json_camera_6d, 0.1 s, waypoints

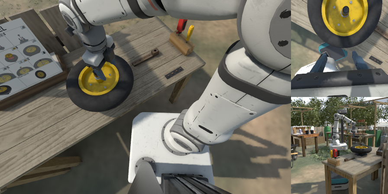R -148 -109 498, 0 40 92, 37 -85 37, 70. Base. Head 2 66. Camera 736, 0 -41 -91
{"arm": {"position": [-0.148, -0.109, 0.498], "rotation": [-0.930, -0.338, 0.146, 0.368, -0.853, 0.371], "gripper": 0.070}, "base": [0.000, 0.000, 0.000], "head": [0.034, 1.153]}

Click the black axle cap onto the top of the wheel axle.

{"done": true}
